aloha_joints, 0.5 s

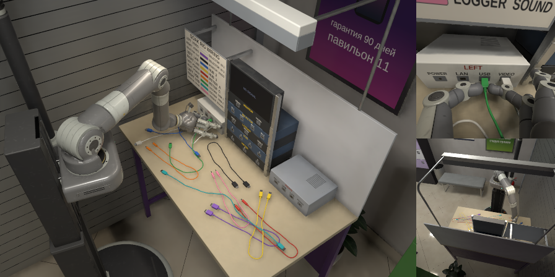R joints -36 80 14 87 59 -75 89, 664 421 45, 91 13 -39, 15 -99 2, 8, tips 0 -18 158, 30 101 174, 0 14 161, -30 100 174. Torso joints 954. Camera 146 -994 1338, 25 68 -69, 94 -35 0
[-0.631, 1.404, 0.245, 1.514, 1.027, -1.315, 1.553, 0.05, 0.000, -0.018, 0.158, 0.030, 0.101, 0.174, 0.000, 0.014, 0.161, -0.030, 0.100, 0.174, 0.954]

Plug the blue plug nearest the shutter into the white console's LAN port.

[-0.638, 1.341, 0.257, 1.620, 1.058, -1.371, 1.593, 0.13, 0.000, -0.023, 0.158, 0.030, 0.124, 0.157, 0.000, 0.021, 0.160, -0.030, 0.125, 0.156, 0.954]
